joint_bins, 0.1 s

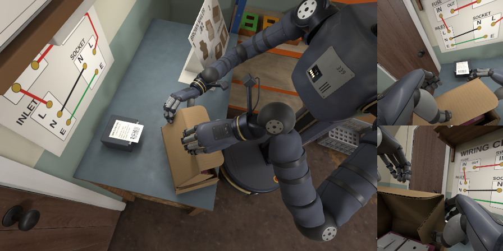R joints 27 25 -37 106 20 -27 48, 605 -12 150, 43 69 -59, 79 4 62, 42, tips 14 19 124, 21 77 126, 4 76 125, -12 70 121, -28 72 109. L joints 58 31 -39 117 40 -95 62, 563 102 252, 14 -30 -94, -99 -6 -13, 62, tips 15 -8 125, 21 -85 126, 4 -85 125, -13 -86 121, -27 -88 109. Torso joints 714. Base. Camera 670 313 751, -15 -44 -89, -97 22 5

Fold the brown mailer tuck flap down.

128 128 128 128 128 128 128 107 128 128 128 128 128 128 128 128 128 128 128 128 128 128 128 124 129 127 126 125 133 127 164 128 128 128 128 128 128 128 128 128 128 128 128 128 128 128 128 128 128 128
